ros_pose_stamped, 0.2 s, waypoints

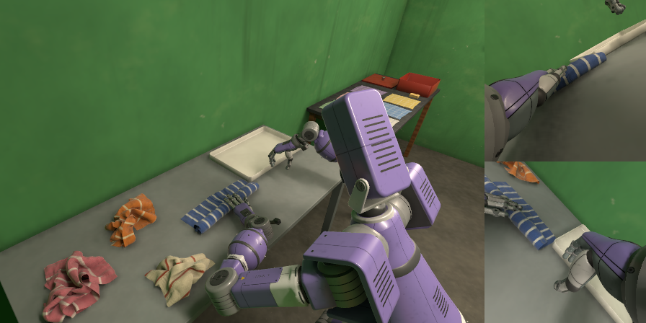R 575 -305 953, 0 0 -100, 94 35 0, 54, tips 15 12 124, 21 81 125, 4 81 125, -12 81 122. L 567 -38 818, 42 -26 -87, -86 20 -48, 29, tips 56 -104 74, 27 -143 97, 4 -153 102, -18 -144 99. Base. Camera 5 653 1702, 53 -64 -56, -75 -66 5
right_pose: {position: {x: 0.5746, y: -0.3054, z: 0.9530}, orientation: {x: -0.571, y: -0.821, z: 0.001, w: 0.001}}
right_gripper: {position: 0.0537}
right_thumb: {thumb_x: 0.0149, thumb_y: 0.0124, thumb_z: 0.1242}
right_index: {index_x: 0.0210, index_y: 0.0810, index_z: 0.1253}
right_middle: {middle_x: 0.0039, middle_y: 0.0813, middle_z: 0.1254}
right_ring: {ring_x: -0.0125, ring_y: 0.0813, ring_z: 0.1216}
left_pose: {position: {x: 0.5669, y: -0.0380, z: 0.8176}, orientation: {x: -0.586, y: 0.768, z: -0.240, w: 0.093}}
left_gripper: {position: 0.0292}
left_thumb: {thumb_x: 0.0557, thumb_y: -0.1039, thumb_z: 0.0743}
left_index: {index_x: 0.0266, index_y: -0.1434, index_z: 0.0968}
left_middle: {middle_x: 0.0039, middle_y: -0.1529, middle_z: 0.1022}
left_ring: {ring_x: -0.0179, ring_y: -0.1437, ring_z: 0.0988}
base: {forward: 0.0000, left: 0.0000, turn_left: 0.000}

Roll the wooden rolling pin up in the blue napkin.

right_pose: {position: {x: 0.5744, y: -0.3051, z: 0.9526}, orientation: {x: -0.574, y: -0.819, z: 0.002, w: 0.001}}
right_gripper: {position: 0.0545}
right_thumb: {thumb_x: 0.0153, thumb_y: 0.0122, thumb_z: 0.1242}
right_index: {index_x: 0.0210, index_y: 0.0810, index_z: 0.1254}
right_middle: {middle_x: 0.0039, middle_y: 0.0805, middle_z: 0.1257}
right_ring: {ring_x: -0.0124, ring_y: 0.0808, ring_z: 0.1213}
left_pose: {position: {x: 0.5849, y: -0.0376, z: 0.8161}, orientation: {x: -0.585, y: 0.768, z: -0.243, w: 0.092}}
left_gripper: {position: 0.0302}
left_thumb: {thumb_x: 0.0558, thumb_y: -0.1035, thumb_z: 0.0740}
left_index: {index_x: 0.0266, index_y: -0.1426, index_z: 0.0976}
left_middle: {middle_x: 0.0038, middle_y: -0.1528, middle_z: 0.1023}
left_ring: {ring_x: -0.0169, ring_y: -0.1421, ring_z: 0.0999}
base: {forward: 0.0001, left: 0.0003, turn_left: 0.000}
